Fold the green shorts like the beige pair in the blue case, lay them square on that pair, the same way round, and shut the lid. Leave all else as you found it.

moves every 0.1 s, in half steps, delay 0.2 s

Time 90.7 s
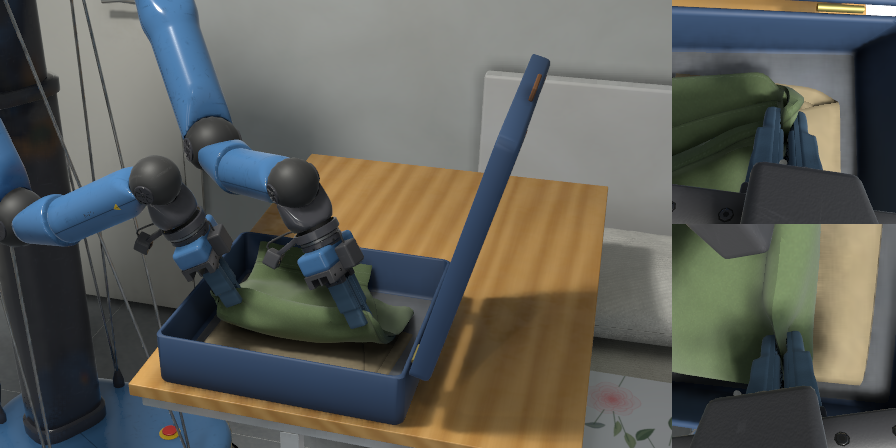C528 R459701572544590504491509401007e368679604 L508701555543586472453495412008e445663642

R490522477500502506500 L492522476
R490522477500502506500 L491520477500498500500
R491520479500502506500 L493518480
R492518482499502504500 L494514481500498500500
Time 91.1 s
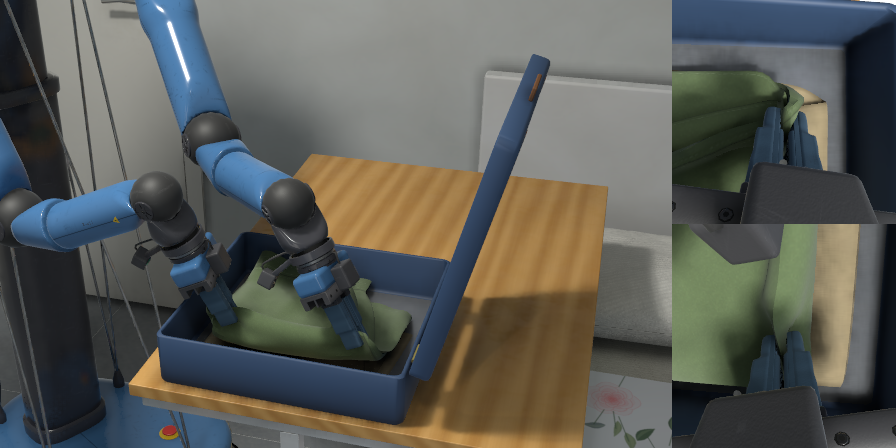C528 R458706567540592503489508401007e368679603 L507706550543586473455495411008e445659637

R493516485499502504500 L495514485
R492514486 L496512488
R495508492499502504500 L498508493500500500500
hold
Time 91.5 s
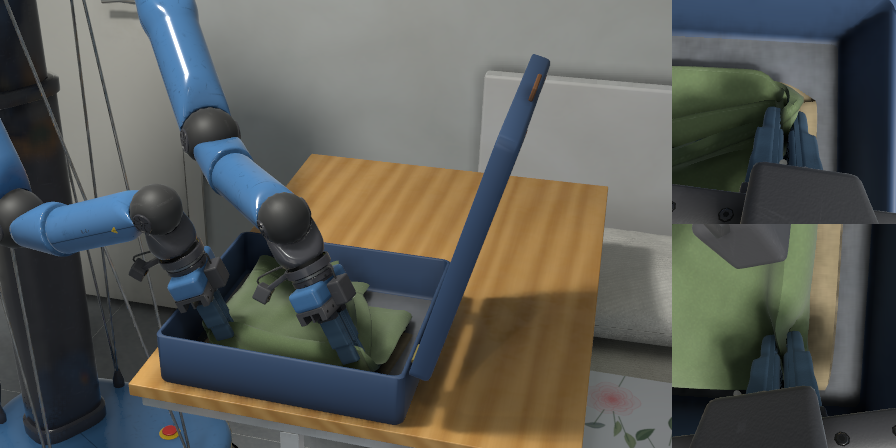C528 R456710563538593502488507401007e369678602 L505710546543586474456495410008e446656634

L501500498
hold
hold
R497504497 L500502496
R496506494 L498504493
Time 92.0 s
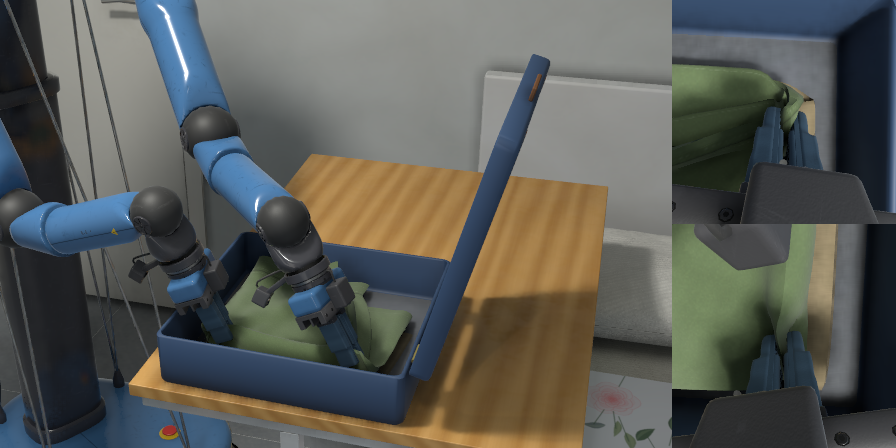C528 R456710563537593501487506401007e369678602 L505711545543587474456495410008e446655633

R495508492 L497504490
R495508492 L497506490
R495508492 L497506490
R495508492 L499506491
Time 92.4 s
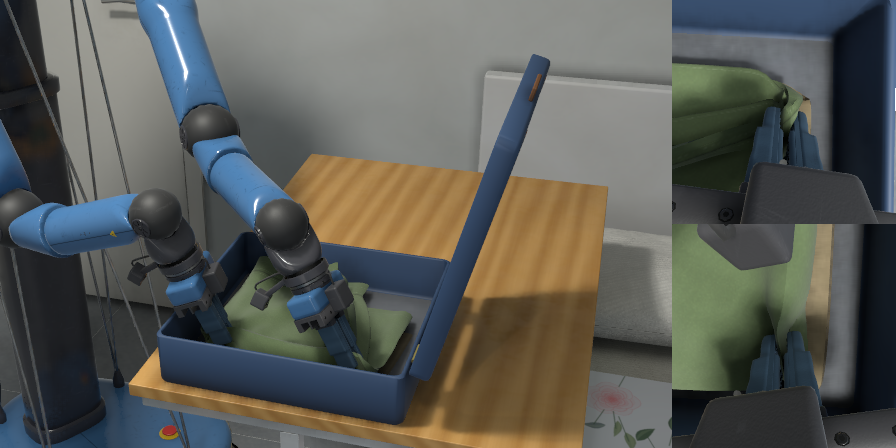C528 R456711562537593501487506401007e369678601 L505711544543587474456495410008e446654632

hold
L500504496
hold
hold
hold
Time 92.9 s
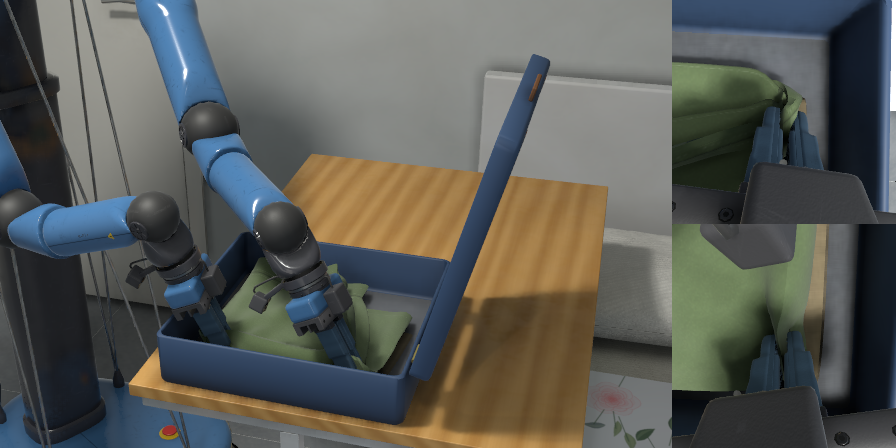C528 R455712561537593501487506401007e368678601 L504712543543587474456495410009e446652630

hold
R497506497501500503523 L501504498500500500521
hold
R498506499
R498506499
hold
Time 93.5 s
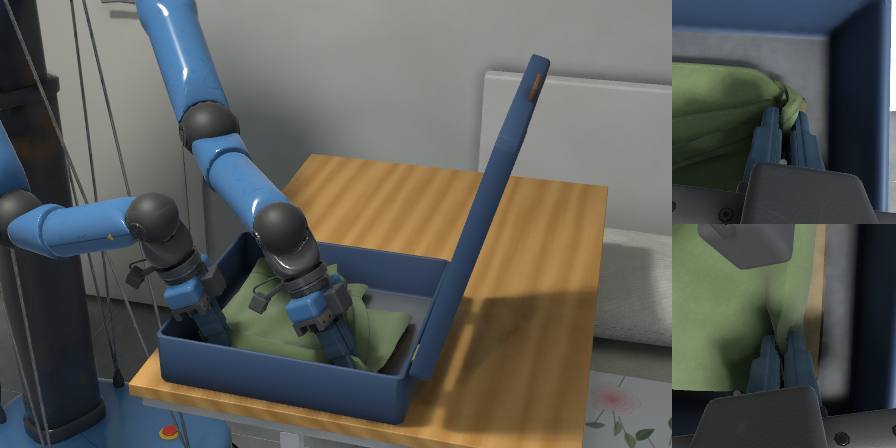C528 R455712560537593502487507401011e368678601 L504712543543587475456496410017e446652630

hold
hold
hold
hold
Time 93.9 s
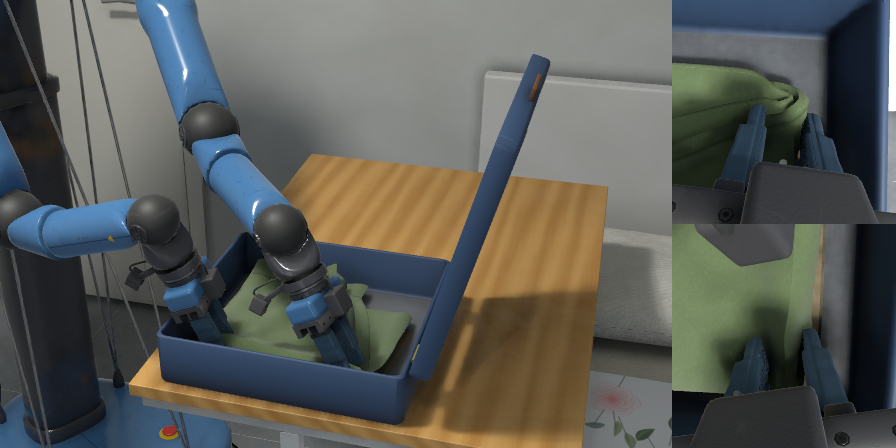C528 R455712560536593502487507401030e368678601 L504712543543587474456495410029e446652630

hold
hold
hold
hold
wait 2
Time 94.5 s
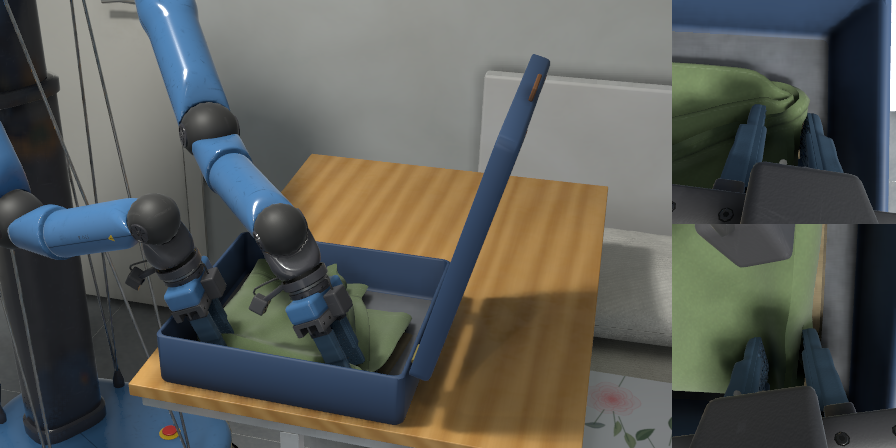C528 R455712560536593502487507401030e368678601 L504712543543587474456495410029e446652630

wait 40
R500492500 L500492500
R498478499 L499478502
R498468499 L497468501
R497464501 L495462502
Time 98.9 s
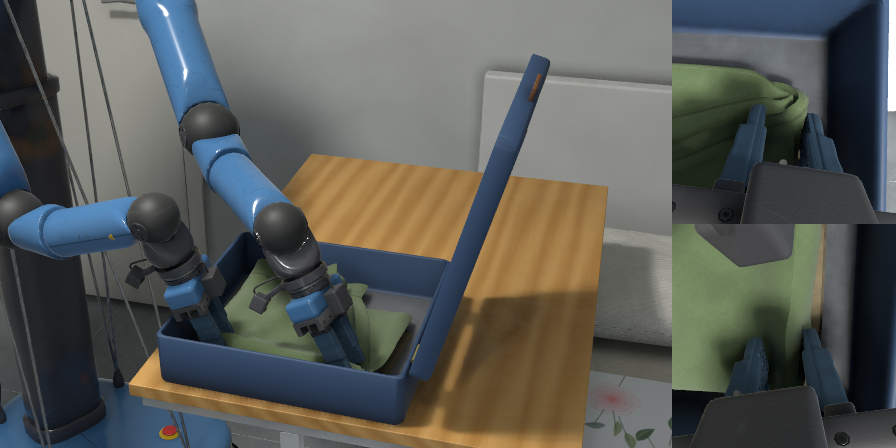C528 R455711560536593502487507401030e369678601 L504711543543587474456495410030e446652630

R495460502 L494460504
R495458502 L493458506
R494456504 L492456510
R493456508500500500515 L490456515500500500515
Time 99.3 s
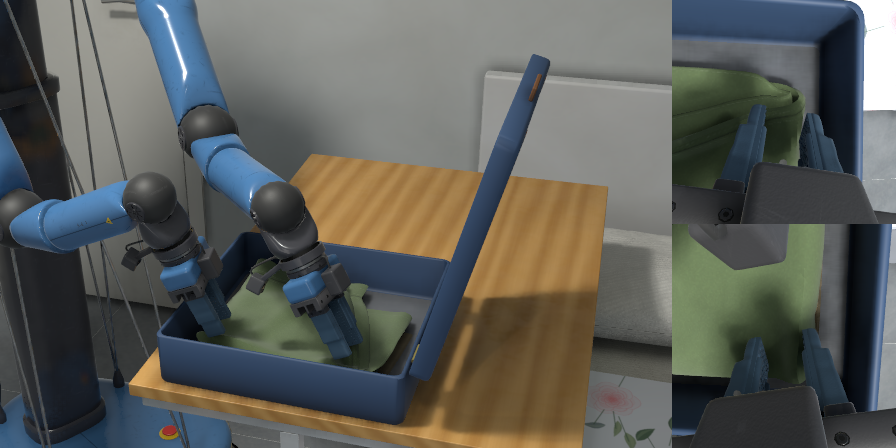C528 R454703560536593502487507401030e370677600 L503702544543587474456495410030e445654631

R491456512 L491456524501500503500
R487456517499500497530 L490458537502500505530
R483456521 L490458550503500508500
R482458525499500497523 L491460558505500508538
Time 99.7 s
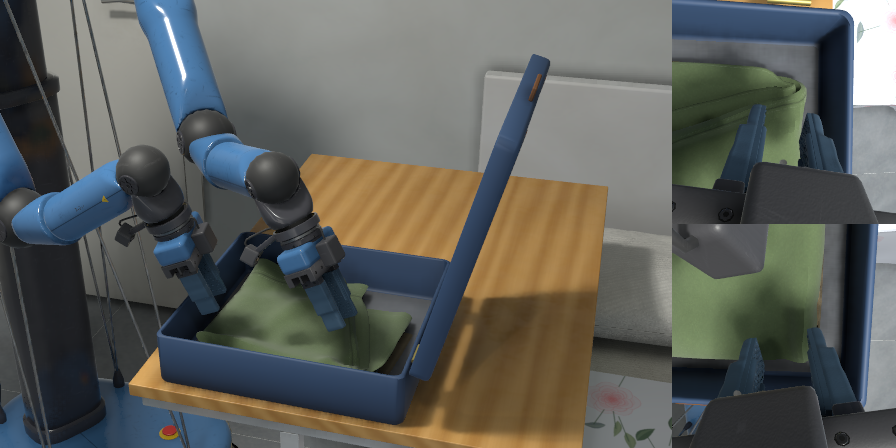C528 R452693562537593501487506401044e371677599 L501693548542587474456495410030e444657634

R484462526 L491462563505500508500
R481466527501500496516 L490466565505500508525
R482468525501500496500 L491470563505498508500
R484474524500500496500 L493474559505498508500
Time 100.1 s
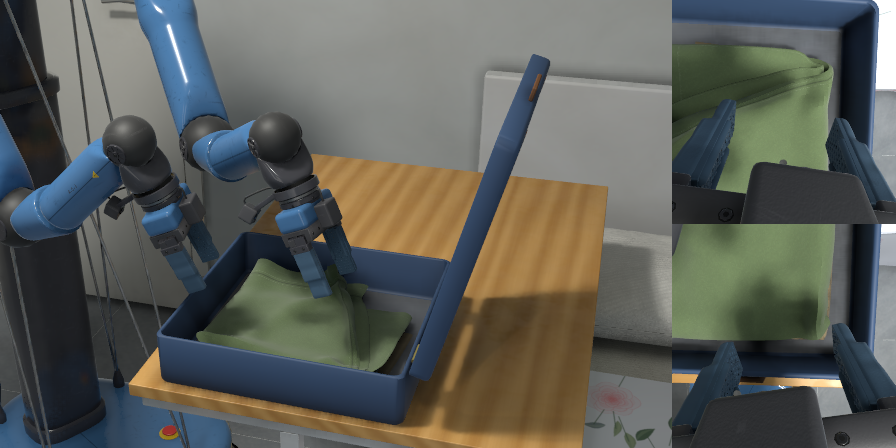C528 R449684568539592500487506401081e371677601 L499684561536590477456495411081e444662639

R491486518 L495482541504500506500
L499492519501500503500
R500498500
hold
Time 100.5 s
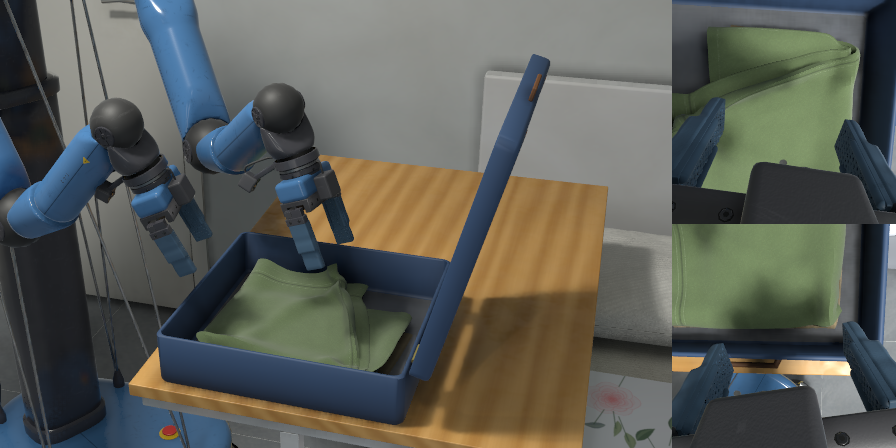C528 R446680572542591500487506401090e369678602 L497679571532592479456495410090e445665644

hold
hold
L493508519502500501497
L485516539502500501494
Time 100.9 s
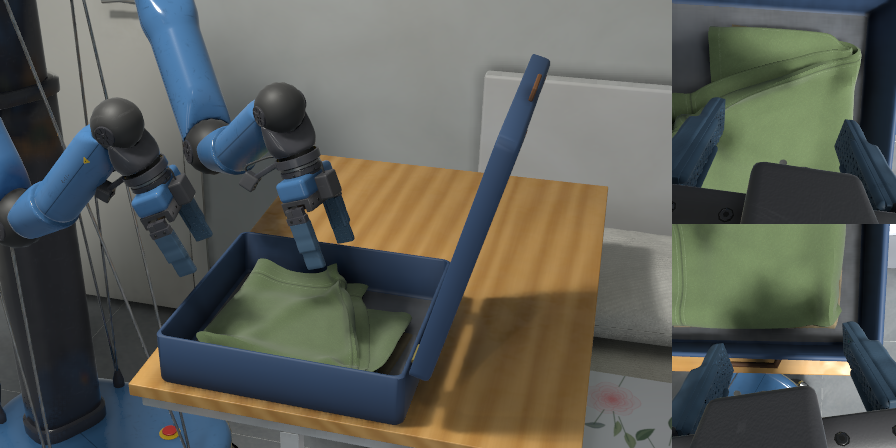C528 R446680572541591500487506401090e369678602 L497679571532592479456495410090e445665644

L481522550
L479524556501498498490
L478528562503498499500
L478528564503498499496
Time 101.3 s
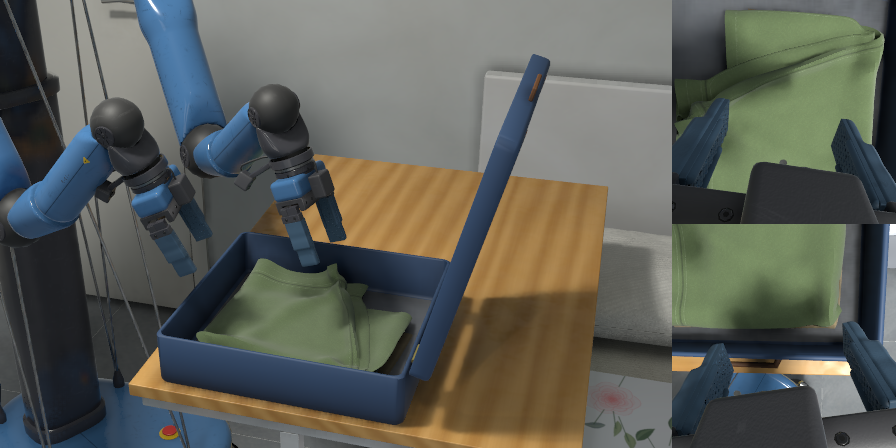C528 R446680572542591500487506401090e369678602 L494683580532593480457496410080e442669649

L478528564503500499500
L478530564504500500496
L478528562504498500500
L478526558
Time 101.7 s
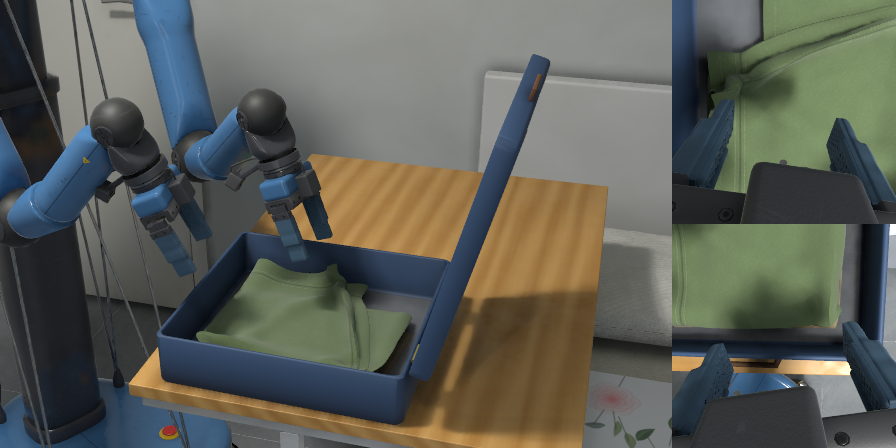C528 R446680572542591500487506401090e369678602 L489689594533593482457497410072e436677661

L481522550
L484518543503500499500
L491512524
L497504507500500500497
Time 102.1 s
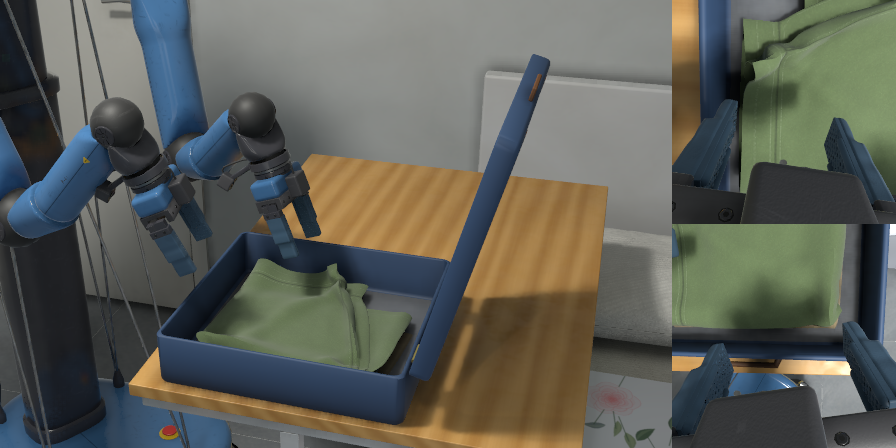C528 R446679572542591500487506401090e369678602 L485695606534593483458499409072e430682673

hold
hold
hold
hold
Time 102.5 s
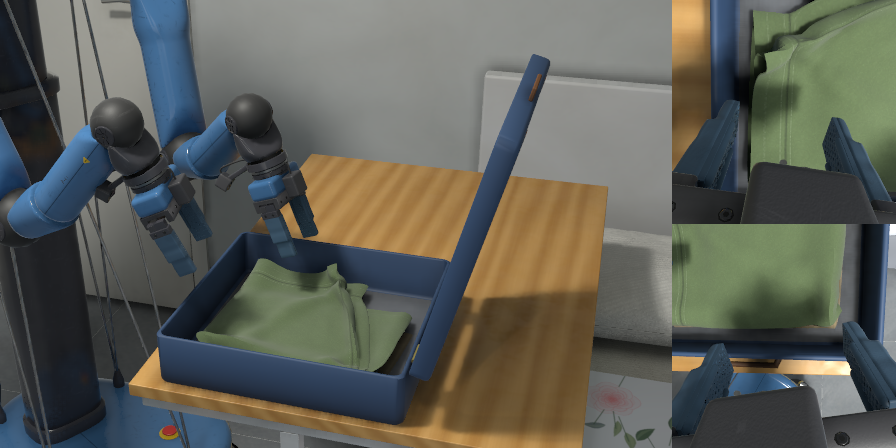C528 R446680572542591500487506401090e369678602 L484696608534593484458499409069e428683676

L500518500500492500485
L500536500500484500469
L502540501500484500500
L502536501500486500481
L502534501500490500500
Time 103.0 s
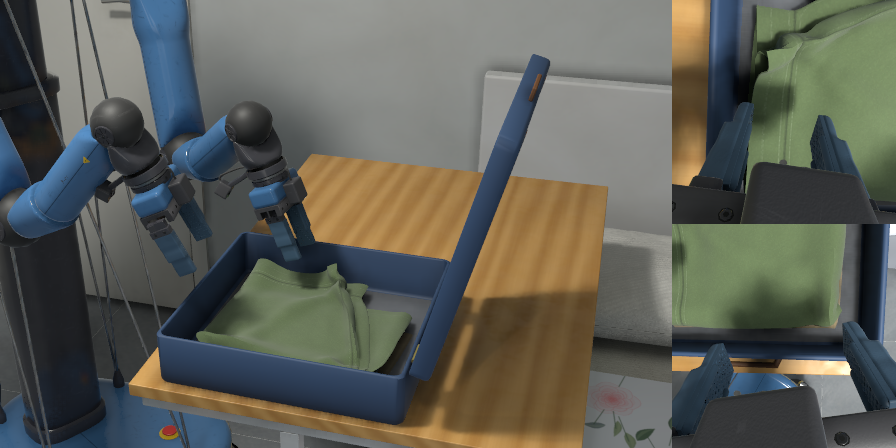C528 R446680572542591500487506401090e369678602 L484700608535593486463499407041e427683677

L502532501500494500500
L506530500
L512528496
L519524494
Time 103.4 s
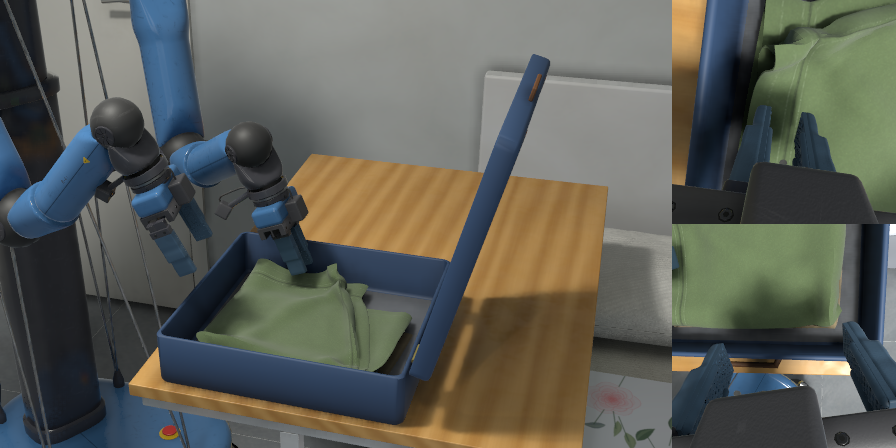C528 R446680572542591500487506401090e369678602 L485708608536593489471500404022e426684679

L524516494
L526508495
L526502495
L529500492
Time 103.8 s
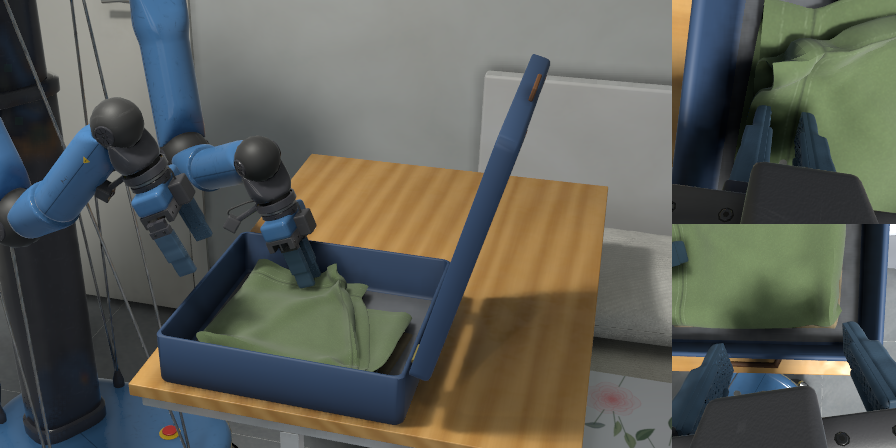C528 R446680572542591500487506401090e369678602 L489713607536593489471500404022e427683678

L533500491
L536500490
L536500490
L538500491
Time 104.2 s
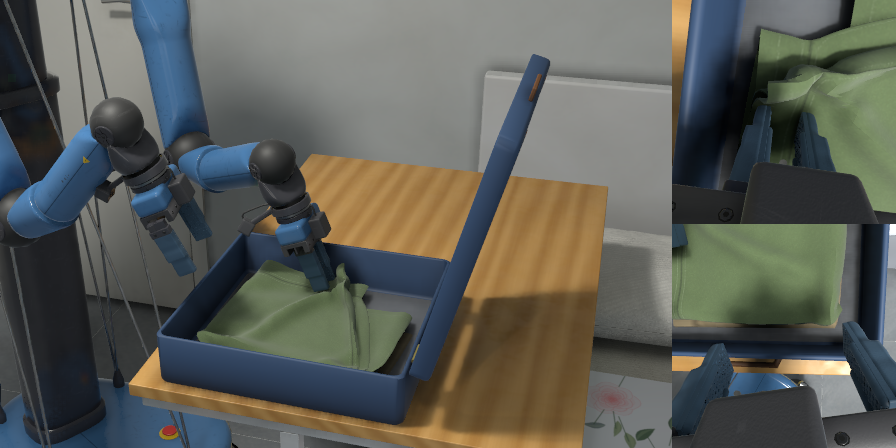C528 R446679572542591500487506401090e369678602 L495713606535593489471500404022e430682675

L536500490
L534500489
L533500491
R500500500 L529498492
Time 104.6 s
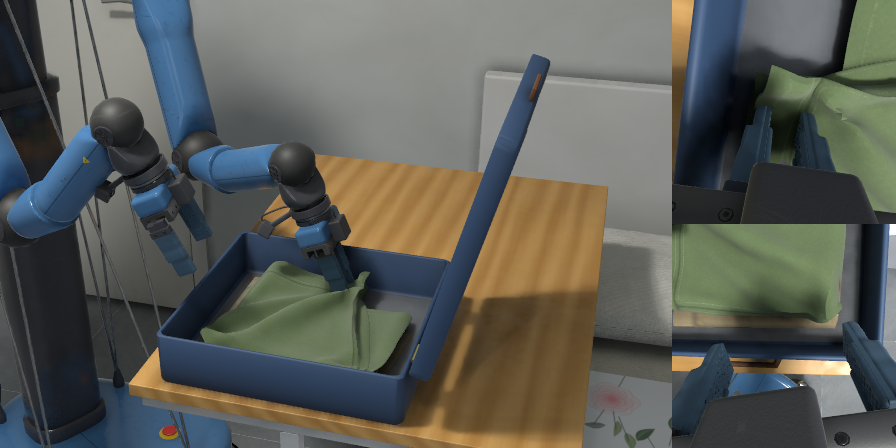C528 R446679572542591500487506401090e369678602 L503713603535593489471500404022e435680671

L524500494
L521500495
L516500497
L510490497
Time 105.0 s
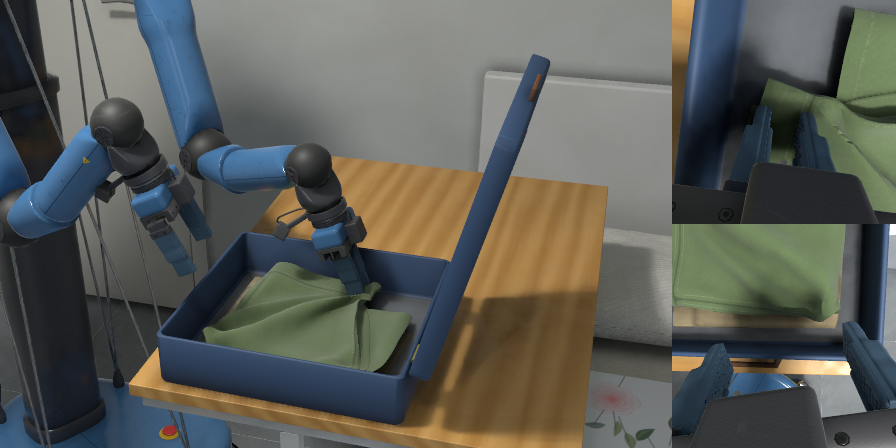C528 R446680572542591500487506401090e369678602 L509713602535593489471500404022e439679668

L508482497
L505474498
L502468501500500500510
L497468501
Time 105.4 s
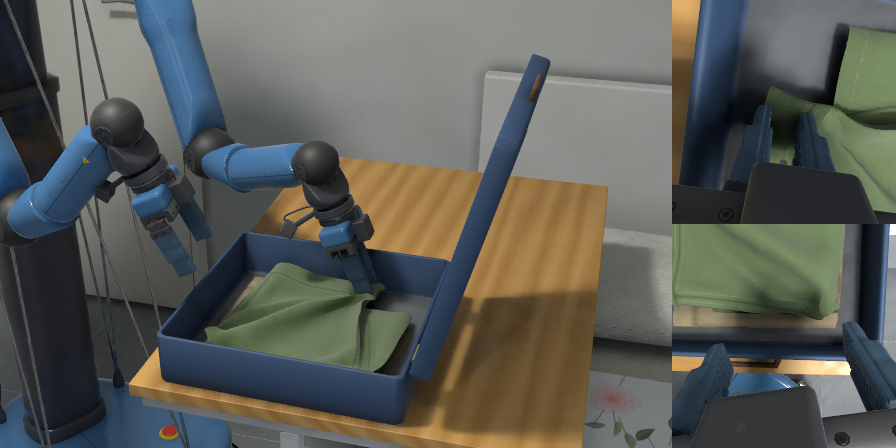C528 R446680572542591500487506401090e369678602 L512711601536593489471500404022e441678666

L493470502500502500519
L489470502
L483470504500504500528
L476470506500506500500
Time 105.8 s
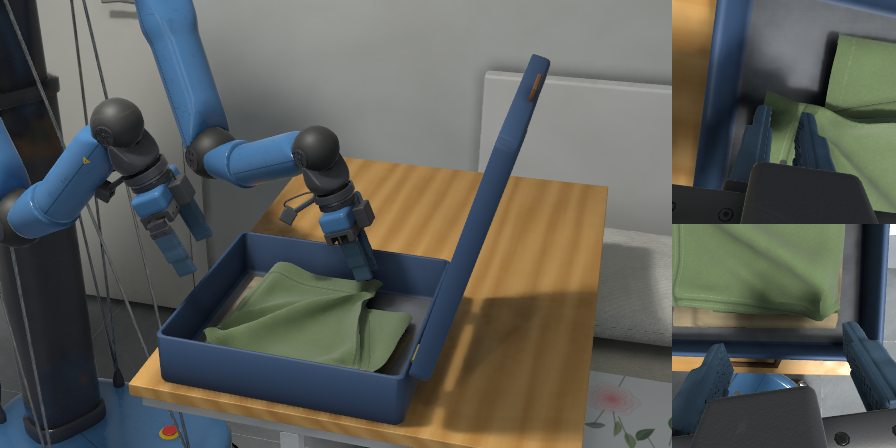C528 R446680572542591500487506401090e369678602 L512705601536593488470499404023e442677665

L472470506500508500510
L465470508502510501500
L460470509502510501509
L458470510500510500500
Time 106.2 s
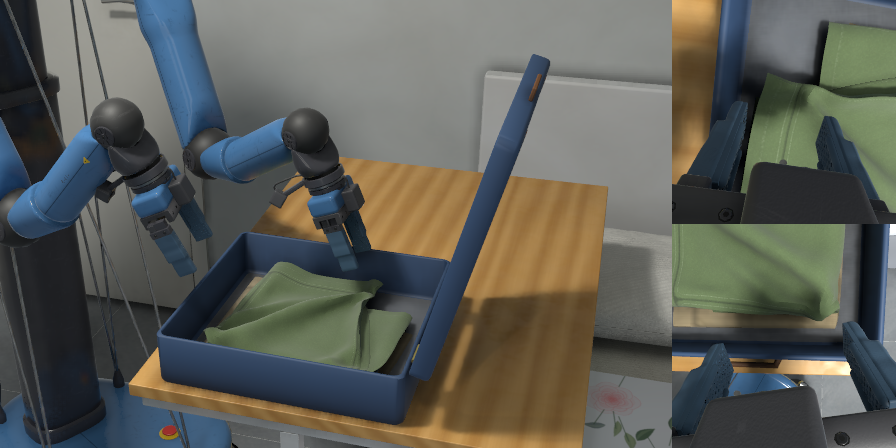C528 R446680572541591500487506401090e369678602 L507698602535593487466499406061e440678666

L458470510500510500500
L474482507
L490494503
R500500500
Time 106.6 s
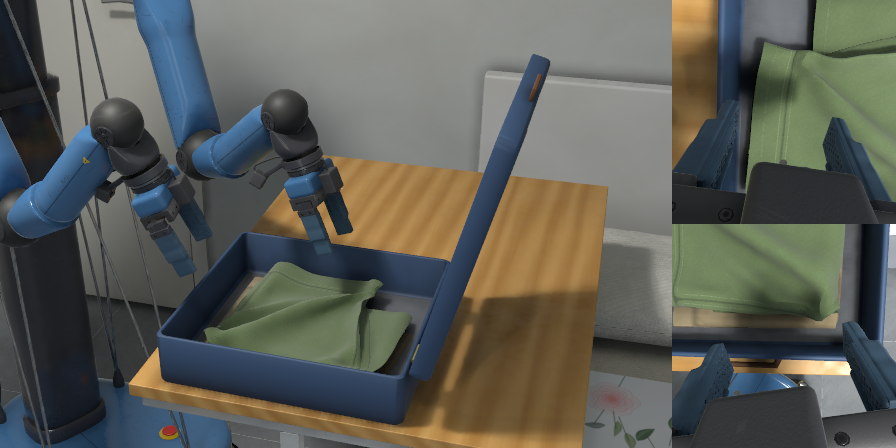C528 R446680572542591500487506401090e369678602 L498691604534593484459500409070e437679668

hold
L500502500500500500493
L496518500500496500500
L490534503500492500483
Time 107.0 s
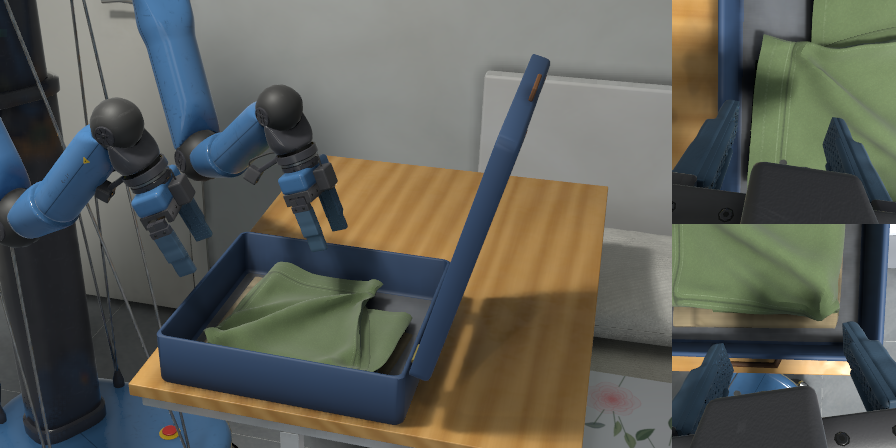C528 R446680572541591500487506401090e369678602 L497691605534593484458500409070e436679668

L488544504500490500500
L488546504500488500488
L489546502500488500500
L489546502500490500489
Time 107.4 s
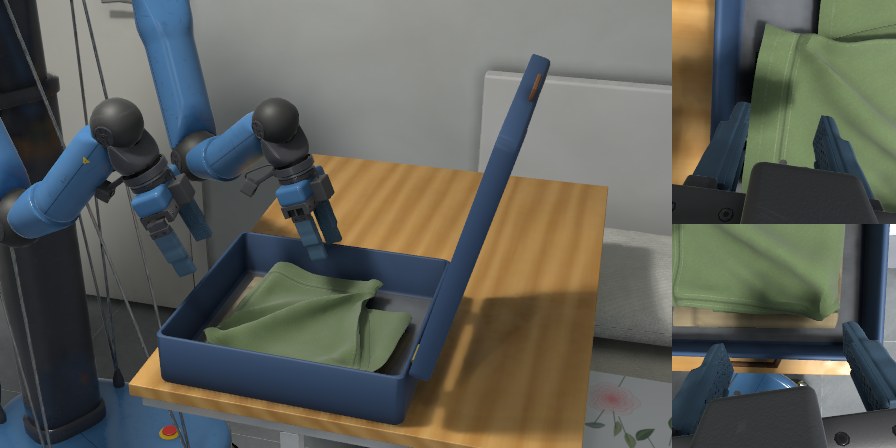C528 R446680572542591500487506401090e369678602 L495697605535593486463500407053e434681670

L490540503500494500500
L492534503500496500500
L493528502
L493526502
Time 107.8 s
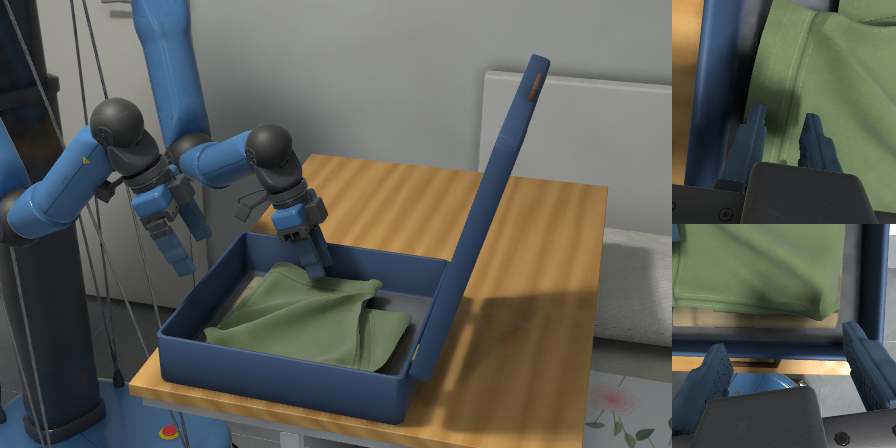C528 R446680572542591500487506401090e369678602 L493707605535593489470500405029e430682674

L495520502
L497514501
L498510499
L497508501
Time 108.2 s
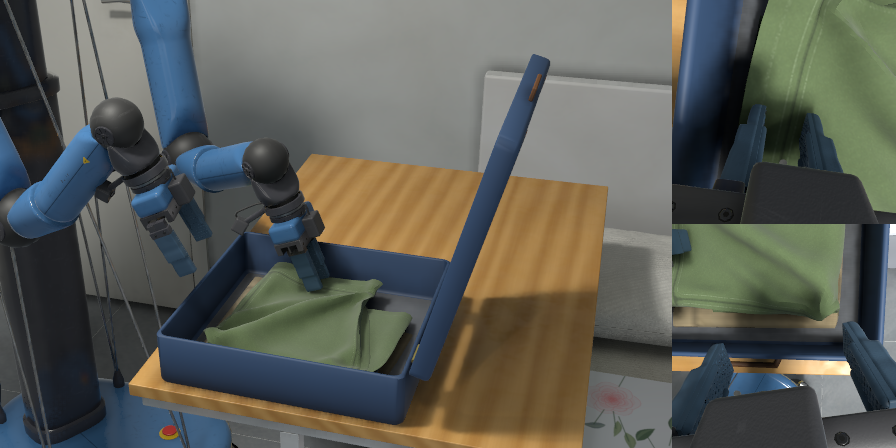C528 R446680572542591500487506401090e369678602 L491713606536593489471500404029e429683676

hold
hold
L499502502
L497498501
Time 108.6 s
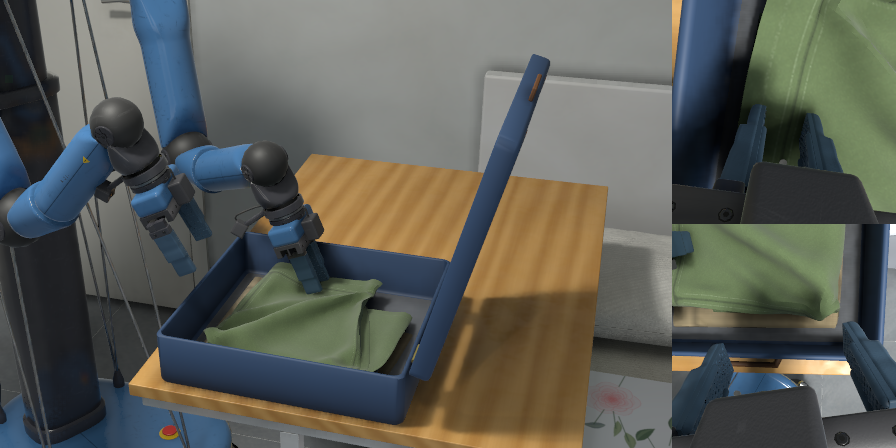C528 R446680572542591500487506401090e369678602 L491714606536593489471500404029e428683676

hold
L497500501
L495500502
L490500503
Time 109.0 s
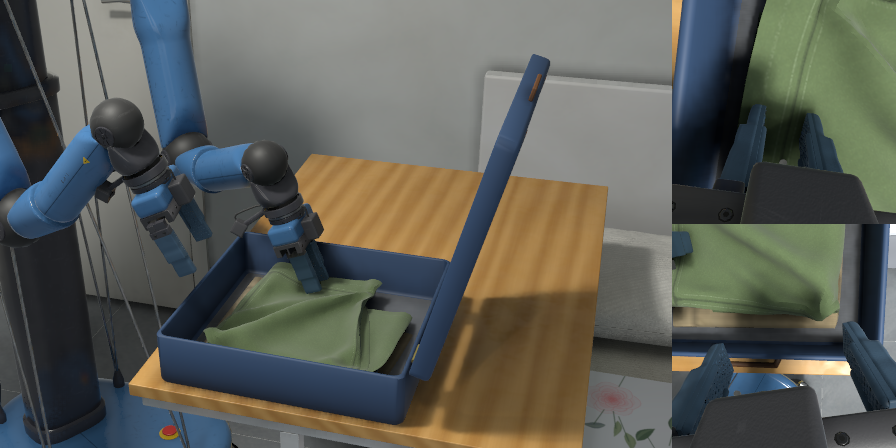C528 R446680572541591500487506401090e369678602 L491714606536593489471500404029e428683676

L489500502
L488500504
L485500505
L483500504
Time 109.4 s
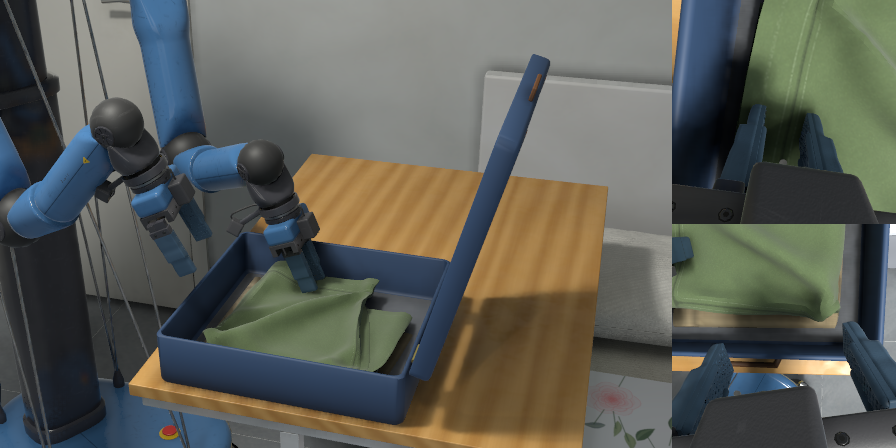C528 R446680572542591500487506401090e369678602 L489714606536593489471500404029e428683677

L481500504
L481500506
L488500504
hold
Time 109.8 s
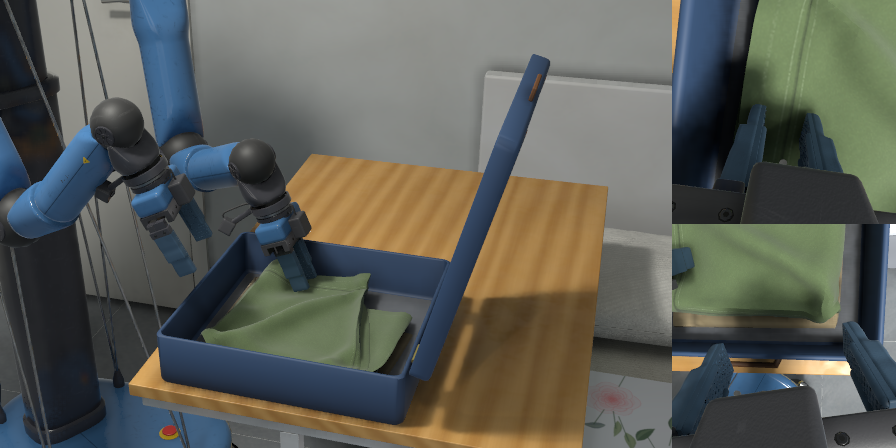C528 R446680572542591500487506401090e369678602 L485714607536593489471500404029e426684679

hold
L500502500
L497504501
L495504502
L493502502
